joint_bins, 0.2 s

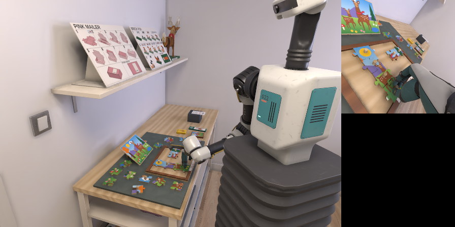R joints -31 20 113 -17 -98 116, 164 -426 49, 0 -3 -100, -31 -95 2, 4, tips 15 36 124, 23 54 126, 6 56 125, -10 41 60, -22 40 54. Torso joints 431. Base. Camera 573 501 742, -30 -88 -36, -95 32 1

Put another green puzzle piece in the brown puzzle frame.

129 127 126 127 129 128 0 128 128 128 128 128 128 128 128 128 128 128 128 128 128 128 128 128 128 128
